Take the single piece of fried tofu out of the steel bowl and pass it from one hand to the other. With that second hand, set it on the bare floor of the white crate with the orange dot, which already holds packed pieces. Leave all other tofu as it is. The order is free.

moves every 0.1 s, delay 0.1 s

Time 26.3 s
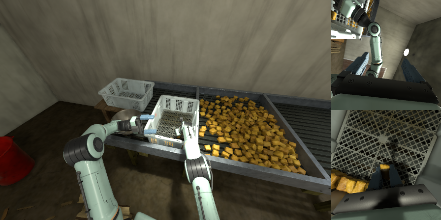C541 R526697396487590542596500530023e531625299 L485626361599490495491402518094e432591302

hold
hold
hold
R500501500500500500540
R500501500500500500540
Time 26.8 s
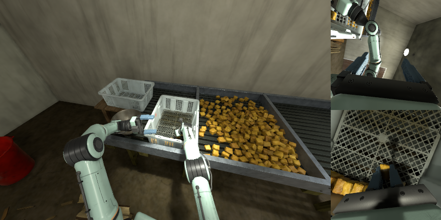C541 R525699396487590542596500530023e531626299 L485626361599490495491402518094e432591302

R500501500500500500538
hold
R500498500
R501493499
R501487498
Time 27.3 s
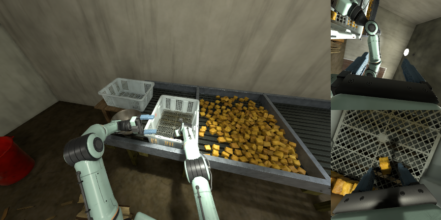C541 R525699396487590542596500530066e531626299 L485626361599490495491402518094e432591302

R502479496
R502472494
R503463492
R503456490
R503447488
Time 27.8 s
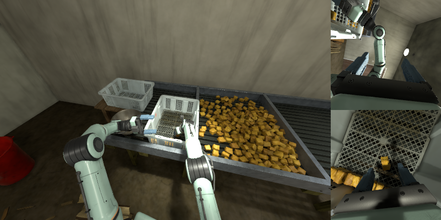C541 R527685393487590542595500530066e531615295 L485626361599490495491402518094e432591302

R504441486
R504437486e498467482
R504437486
R504440487
R504445488
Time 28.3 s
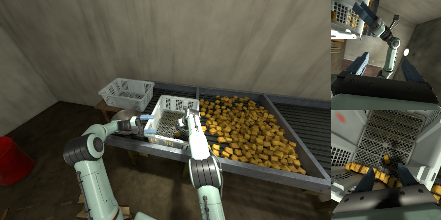C541 R528660387487590542596500530066e531602289 L485626361599490495491402518094e432591302

R503457490
R502470493
R501485497
R501494499
R500499500
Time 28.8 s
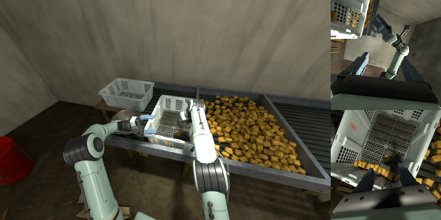C541 R529644384487590542595500530066e532596285 L485626361599490495491402518094e432591302

hold
hold
hold
hold
hold
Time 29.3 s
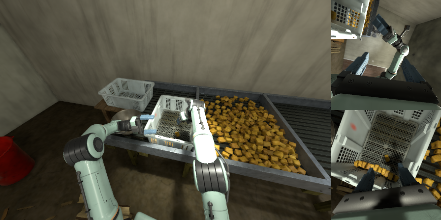C541 R529644384487590542596500530066e532596285 L485626361599490495491402518094e432591302

hold
hold
hold
hold
hold
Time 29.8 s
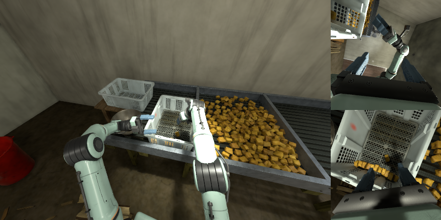C541 R529644384487590542596500530066e532596285 L485626361599490495491402518094e432591302

done
